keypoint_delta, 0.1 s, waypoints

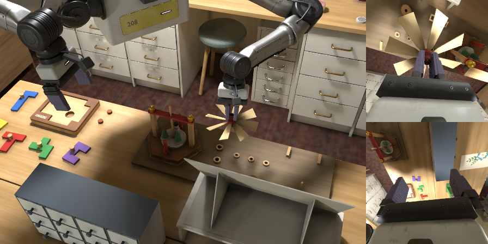R -304 623 722, 19 98 -10, -34 -3 -94, 94. L 112 918 918, -6 95 -31, -98 0 20, 15. Base. Camera 1149, -4 72 70, 100 5 0

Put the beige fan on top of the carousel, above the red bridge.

R500500500 L457481525504500500494500501 B500500500
